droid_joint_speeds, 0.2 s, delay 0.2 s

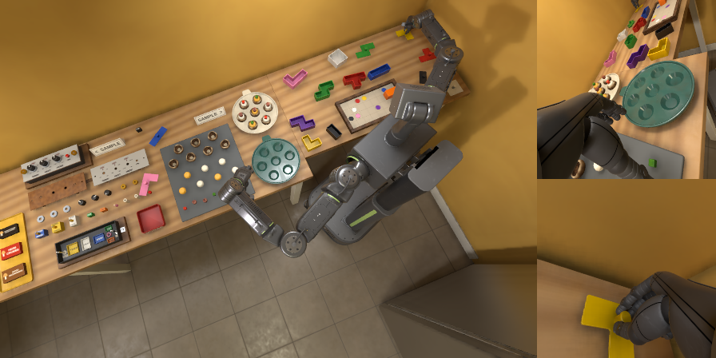R joints 53 79 -64 51 74 -44 29, 453 -738 844, 0 -1 -100, 65 -76 0, 7, tips 12 28 104, 19 48 105, 3 48 105, -7 27 56, -16 28 53. L joints 103 104 -95 101 121 -81 -63, 352 469 973, 0 0 -100, -50 87 0, 81, tips 13 10 103, 18 -89 104, 3 -90 105, -11 -90 102, -24 -88 86. Torso joints 662. Base. Camera -2 586 2175, 24 -15 -96, -66 -75 -5

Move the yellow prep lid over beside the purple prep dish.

[0.03, 0.44, 0.10, 0.78, 0.12, -0.20, -0.09, 1.00, 0.000, 0.000, 0.000, 0.000, 0.000, 0.000, 0.000, 0.000, 0.000, 0.000, 0.000, 0.000, 0.000, 0.000, 0.000, 0.00, 0.00, 0.00, 0.00, 0.00, 0.00, 0.00, 0.00, 0.000, 0.000, 0.000, 0.000, 0.000, 0.000, 0.000, 0.000, 0.000, 0.000, 0.000, 0.000, 0.000, 0.000, 0.000, 0.000, 0.000, 0.000, 0.00]
